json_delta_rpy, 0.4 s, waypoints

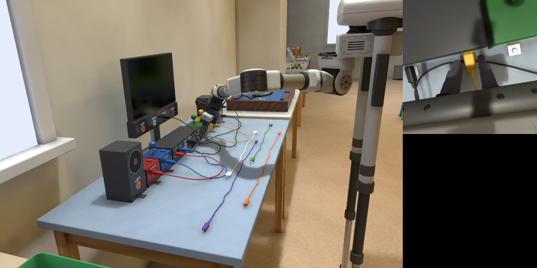R 829 -46 51, 44 -1 -90, 0 -100 0, 28. Base. Camera 301 1341 500, 34 -89 -29, -94 -34 -6

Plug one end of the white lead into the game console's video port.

{"arm": {"position": {"x": -7.8, "y": -0.3, "z": 6.6}, "rotation": {"roll": 0.1, "pitch": 0.0, "yaw": 0.0}}}
